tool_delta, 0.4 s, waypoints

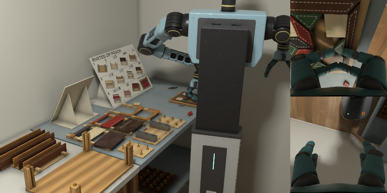R 695 544 1753, 0 100 0, -96 0 27, 112, tips 19 -66 131, 19 66 131, -19 66 131, -19 -66 131. L 288 731 1852, -4 100 -8, 86 0 -50, 14, tips 19 15 109, 19 -15 109, -19 -7 108, -19 5 108. Base. Camera 739, 0 35 94, 100 0 0

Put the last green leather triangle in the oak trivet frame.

R500500500t500500500i500500500m500500500r500500500 L499500495500500500511t500508500i500493500m500490501r500511501 B500500500
